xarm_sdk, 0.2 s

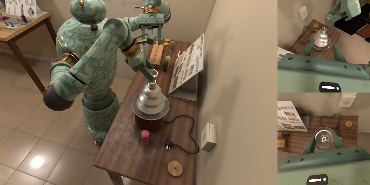R 542 -163 384, 51 25 -82, 45 -89 1, 54. L 468 -5 423, 38 -67 -64, -87 -48 -1, 61. Base. Camera 721 -606 792, -31 59 -74, 88 47 0
right.set_servo_cartesian([541.8, -162.8, 384.3, 179.6, -34.8, 27.0])
right.set_gripper_position(420)
left.set_servo_cartesian([468.0, -5.2, 422.9, -179.5, -50.5, -61.4])
left.set_gripper_position(468)
base.move(0.0, 0.0, 0.0)

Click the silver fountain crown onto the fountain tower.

right.set_servo_cartesian([542.8, -140.1, 375.6, 179.7, -35.3, 27.7])
right.set_gripper_position(344)
left.set_servo_cartesian([467.9, -5.8, 423.0, -179.5, -50.5, -61.4])
base.move(0.1, -0.1, 0.0)
